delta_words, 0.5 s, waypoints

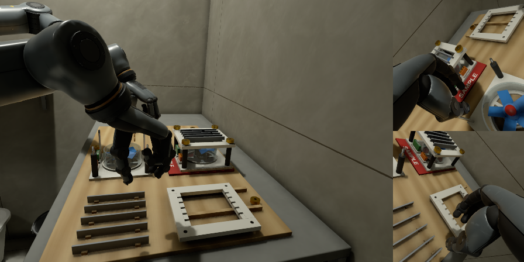R -85 204 371, 0 100 0, 76 0 65, 38, tips 17 20 124, 26 74 125, 6 74 124, -13 40 66. L -158 212 698, 0 100 -2, -98 1 19, 22, tips 17 -27 124, 25 -66 125, 6 -66 125, -13 -40 66. Base. Camera 1171, 2 31 95, 100 -7 0

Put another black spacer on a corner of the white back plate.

R near 1 close 1t500500500i500499500m500500501r500500500 L left 66 down 2 away 180 tipaway 1 ccw 8 tipleft 1 close 1t500500500i500500500m500500500r500500500 B500500500
